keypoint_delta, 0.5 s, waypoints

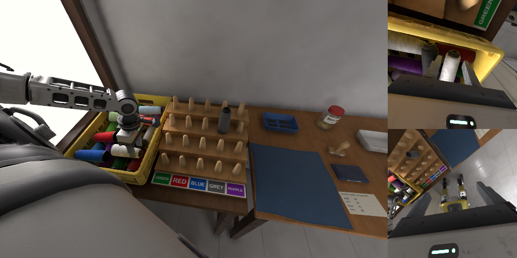R 260 13 176, 0 100 0, 83 0 -56, 110. L -225 487 335, -11 99 -11, -12 -12 -98, 50. Base. Head 34 48. Camera 584, 0 74 67, 100 0 0

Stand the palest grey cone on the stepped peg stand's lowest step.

R500501500 L496528496500500500500500500 B500500500 E495497
